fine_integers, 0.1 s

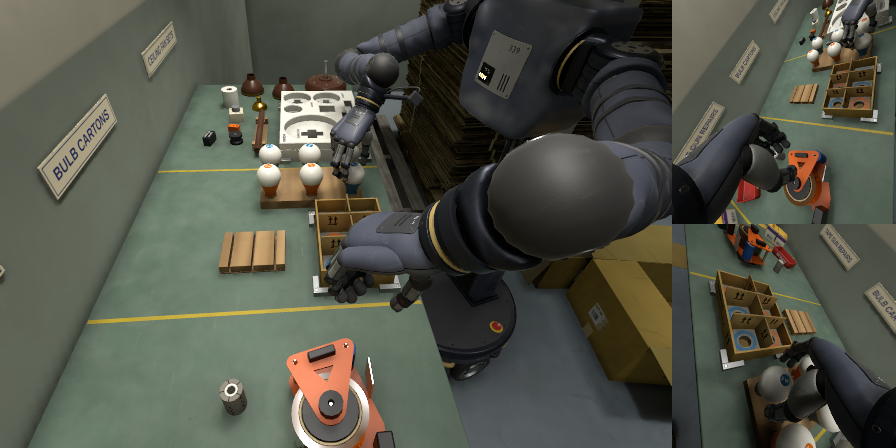R 467 1 98, 0 0 -100, 86 50 0, 67, tips 15 4 125, 24 87 126, 6 86 125, -10 40 67, -21 39 59. L 629 448 252, 0 0 -100, -50 86 0, 27, tips 15 -26 124, 21 -68 125, 4 -68 125, -13 -68 122, -27 -71 109. Camera 774 657 574, -28 -68 -67, -94 35 4
46713,110,9812,15620,27213,-53,6694,1518,447,12480,2376,8692,12557,622,8591,12538,-968,4020,6650,-2087,3889,5924,62923,44824,25224,8174,-30324,32,2677,1497,-2610,12395,2058,-6793,12515,442,-6782,12489,-1275,-6794,12187,-2746,-7052,10890

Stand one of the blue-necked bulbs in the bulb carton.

46728,154,8693,15625,27215,-23,6038,1518,740,12480,2376,8295,12557,623,8093,12538,-972,4024,6670,-2148,3883,5889,62916,44822,25226,8169,-30326,34,2619,1496,-2622,12395,2061,-6800,12514,444,-6788,12486,-1277,-6800,12185,-2736,-7082,10889
